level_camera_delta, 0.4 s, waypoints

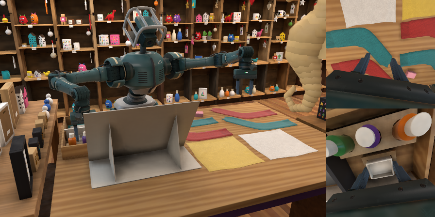R -362 520 1099, 0 100 1, -95 1 -31, 64. L 427 379 1334, -1 99 -17, -100 0 4, 56. Base. Camera 560, 0 33 94, 100 1 0

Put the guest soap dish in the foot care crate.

R500505500500500500495 L500500500 B500500500
